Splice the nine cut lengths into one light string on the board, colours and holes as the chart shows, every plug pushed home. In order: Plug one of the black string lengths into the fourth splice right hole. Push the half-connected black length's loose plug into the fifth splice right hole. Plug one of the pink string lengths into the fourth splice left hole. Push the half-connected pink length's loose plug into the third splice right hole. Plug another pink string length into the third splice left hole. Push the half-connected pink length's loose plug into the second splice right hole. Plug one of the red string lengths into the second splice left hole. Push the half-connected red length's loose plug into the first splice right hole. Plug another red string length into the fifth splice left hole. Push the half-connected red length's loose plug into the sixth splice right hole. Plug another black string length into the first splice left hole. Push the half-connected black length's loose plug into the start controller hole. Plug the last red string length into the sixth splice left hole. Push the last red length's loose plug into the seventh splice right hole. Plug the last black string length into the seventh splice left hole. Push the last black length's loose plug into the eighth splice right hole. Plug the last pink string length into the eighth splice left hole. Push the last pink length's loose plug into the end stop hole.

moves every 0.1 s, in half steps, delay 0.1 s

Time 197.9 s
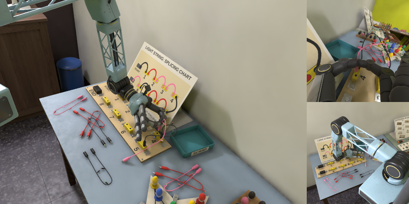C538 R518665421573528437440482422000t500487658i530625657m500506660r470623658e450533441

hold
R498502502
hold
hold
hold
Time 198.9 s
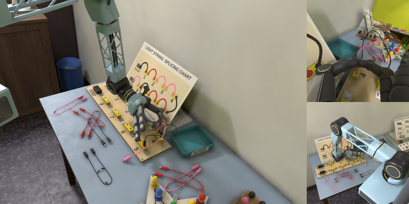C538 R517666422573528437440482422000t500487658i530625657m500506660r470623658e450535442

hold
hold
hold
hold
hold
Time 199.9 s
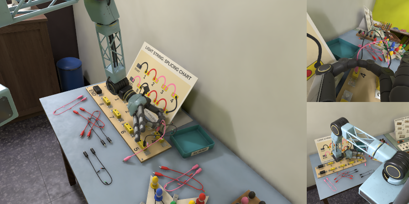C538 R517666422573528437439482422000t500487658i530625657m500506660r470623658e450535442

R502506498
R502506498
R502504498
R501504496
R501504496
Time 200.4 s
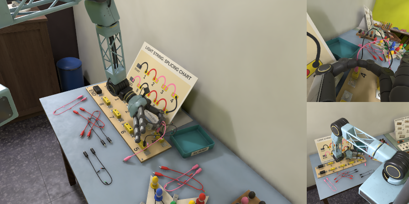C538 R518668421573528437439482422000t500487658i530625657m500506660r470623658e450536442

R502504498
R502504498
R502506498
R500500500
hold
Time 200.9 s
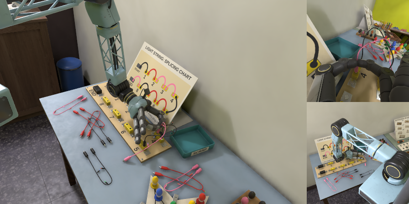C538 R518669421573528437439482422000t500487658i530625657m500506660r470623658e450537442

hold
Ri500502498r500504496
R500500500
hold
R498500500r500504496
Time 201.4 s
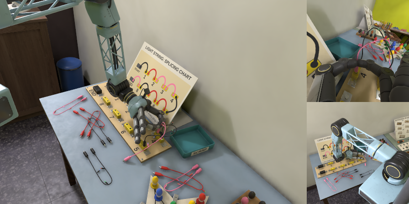C538 R518669421573528437440482422000t500487658i530625657m500506660r470624658e450537442

R496502499
R491502498
R489504496
R487506497
R489508498
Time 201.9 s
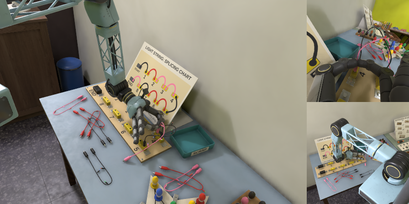C538 R516669420573528437439483422000t500487658i530625657m500506660r470625657e450537442

R494512501
R496514501
R498514500
R496516501
R496514501
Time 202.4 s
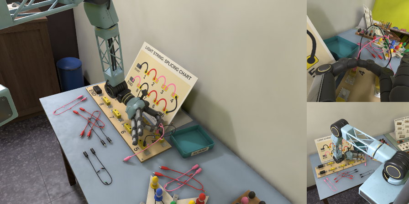C538 R516670420573527437439483422000t500487658i530625657m500506660r470625657e449538442

R496514501
R496516499
R500500500500500500500
R498500500
hold
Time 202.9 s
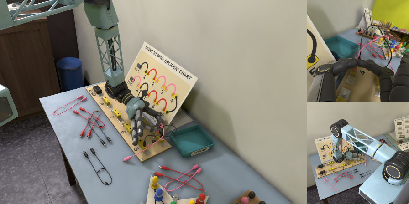C538 R516670420573527437439483422000t500487658i530625657m500506660r470625657e449539442

hold
hold
hold
Rt500503499i500499500m500492495r500499500
R496502499500498502500t500499500m500507500r500501499
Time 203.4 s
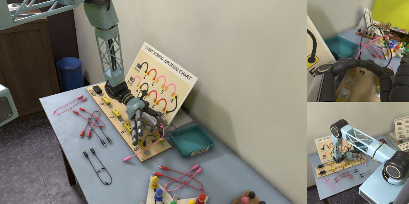C538 R516670420573527437439483423000t500487658i530625657m500506660r470625657e449539443

Rt500495500i500501499m500512500
Rt500490500i500505496m500517500
Rt500489499i500505496m500512500r500503497
Rt500493499m500505500r500502498
Rt500498499m500499500
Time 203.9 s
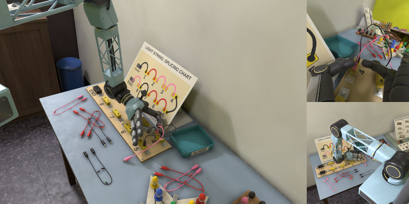C538 R515671420573528438440483422019t500478658i530625657m500521660r470623658e449539443

Rt500501500
hold
R498496502
R493492506
R486482509500500502500
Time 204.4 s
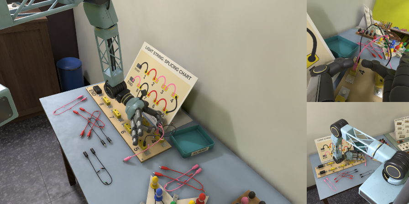C538 R515670420573528438440483422018t500478658i530624658m500519660r470623659e449538443

R480470512501500504500
R478452511506500507500
R476436501510502510500
R476422493513502514500
R478418491514500517500
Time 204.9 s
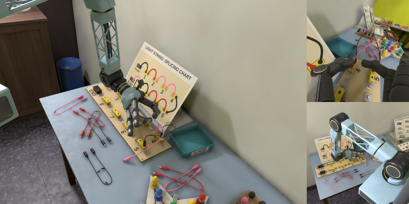C538 R508656422571537440441484421018t500478658i530624658m500519660r470623659e448517440

R478416491514500517500
R477416489514502517500
R482438494509502514500
R493472495
hold
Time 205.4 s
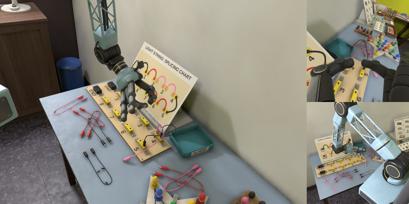C538 R503639420565552445444485419018t500478658i530624658m500519660r470623659e448492429

hold
hold
hold
hold
R491486467509496512500
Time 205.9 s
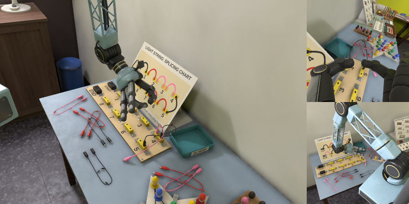C538 R503639420565552444443484419018t500478658i530624658m500519660r470623659e449492429

R482474434518490527500
R480474416524484536500
R478486419527480539500
R480500427527480539500
R481512430526480537500
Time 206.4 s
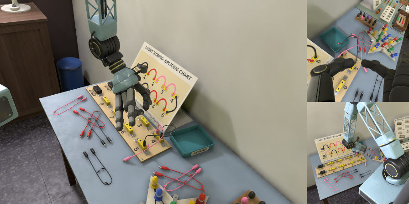C538 R498635404554576464459487410017t500478658i530624658m500519660r470623659e453471410

R483534440523484530500
R486556452517488523500e569516440
R490578465511494514500
R495590475506496507500
R495592485503498503500
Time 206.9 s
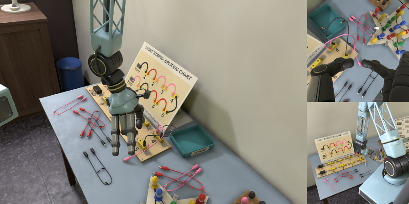C538 R494650391540590483471495404017t500478658i530624658m500519660r470623659e468470392

R496584491
R499550494
R500516498
R498500500
hold
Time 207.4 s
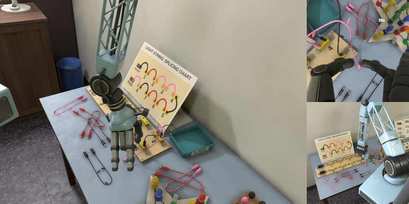C538 R493664389539590484472495404017t500478658i530624658m500519660r470623659e480487393

hold
hold
hold
R496526501
R492552502
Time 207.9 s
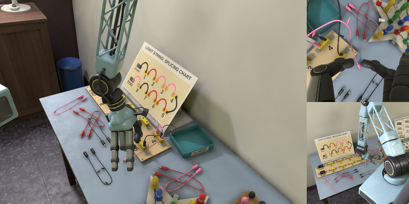C538 R493664389539590484472495404017t500478658i530624658m500519660r470623659e480487393

R492560502
R496554501502498500500
R496544501
R500534500
R500518500
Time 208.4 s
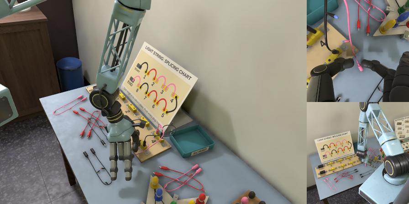C538 R492679390539591485473496404017t500478658i530624658m500519660r470623659e487502395

hold
hold
hold
hold
R498500500t500503500i500501499m500497500r500502498
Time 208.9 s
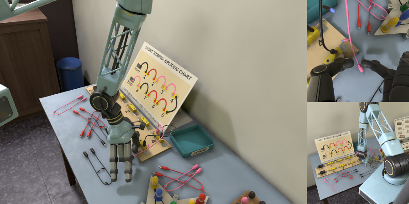C538 R492680390539591485473496404017t500478658i530624658m500519660r470623659e488504395

R498502500t500504500m500495500
R498502500t500504500
Rt500504500m500495500
Rt500504500m500495500
Rt500504500m500495500
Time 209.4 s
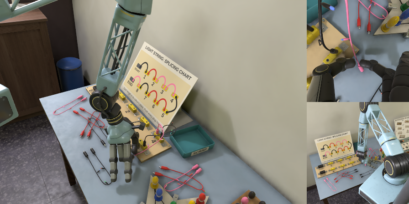C538 R492680390539591485473496404008t500482658i530623659m500514660r470622659e488504395

Rt500504500m500495500
Rt500504500m500495500
Rt500504499
Rt500505499m500497500
Rm500495500
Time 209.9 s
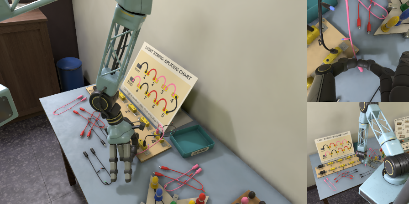C538 R492680390539591485473496404000t500487658i530623659m500508660r470622659e488504395

Rt500505500
Rt500505499
Rt500506499
Rt500502498m500496497
R500492500t500509493i500499500m500485490r500500499
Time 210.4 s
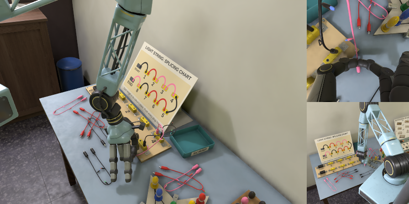C538 R492680390539591485473496404000t500490660i530623659m500507662r470622659e488504395

R500480498t500515489i500496503m500475482r500497503
R500464498t500518486i500493506m500470477r500493505
R500450500t500518487i500494505r500493506
R500438502i500495504r500492506
R500430500i500495503r500492505
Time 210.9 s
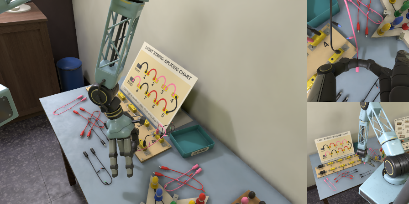C538 R491672390539591485473496404000t500490659i530614666m500507661r470614666e485497394

R500448500i500496503r500493505
R500478500i500498501r500495503
Rr500494503
Rr500497502
Ri500503498r500496502
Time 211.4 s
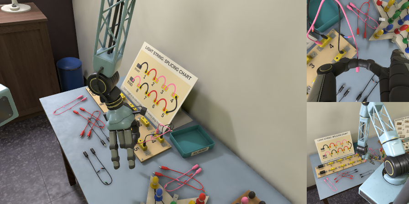C538 R492663390539591485473496404000t500490659i530604673m500507661r470604672e480486392

Rr500496502
Rr500498501
Rr500498501
Rr500498501
Ri500503498
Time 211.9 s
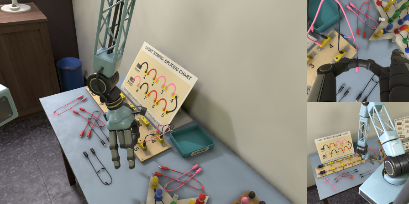C538 R492663390539591485473496404000t500490659i530605672m500507661r470601674e480486392

R500488502
R505452513500500498500r500498500
R507418523497500497500
R506406529497502497500r500498501
R510414537497502495500r500497501
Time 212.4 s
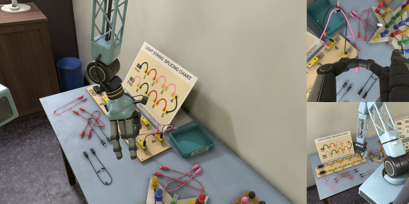C538 R493651393541590484473495404000t500490659i530605672m500507661r470597675e472476393

R514430548494500489500
R519448559490500482500
R521468577486502472500
R525486587483502467500
R528500594480502463500
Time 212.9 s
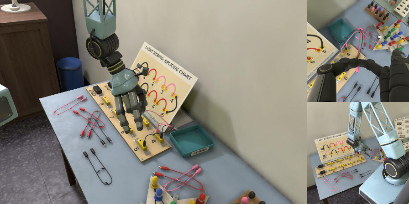C538 R498636409554581477471492405000t500490659i530605672m500507662r470594676e454465402

R526510595479502461500e469584603
R522522585481502459500
R519532572481500461500
R515544558482500463500
R512554545484500465500
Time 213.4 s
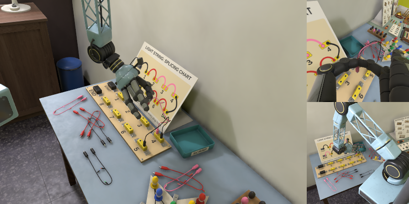C538 R505640431576553463466485407000t500490659i530605672m500507662r470594676e445487428

R510560535485500466500
R506566527487498470500
R504570520488498474500
R503568514491498479500
R504560507495498487500
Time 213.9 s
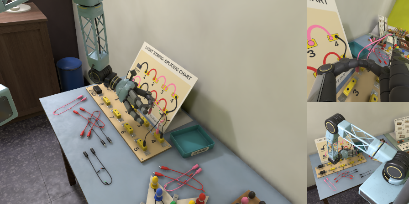C538 R507658439587525457460483410000t500490659i530605672m500507662r470594676e437527447

R502536502
hold
R500500500500500500500
R500500500500500500500
hold
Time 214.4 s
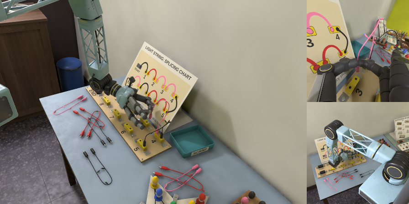C538 R508662439588522457460483410000t500490659i530605672m500507662r470594676e436534449

R500500500
hold
hold
hold
R493504504
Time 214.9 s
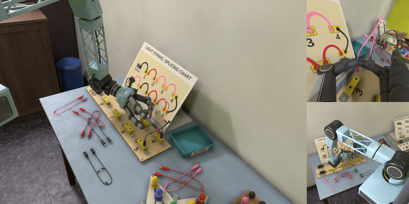C538 R508663439588522458460483410000t500490659i530605672m500507662r470594676e436534449

R485508507
R484510510
R487510507
R495508503
hold
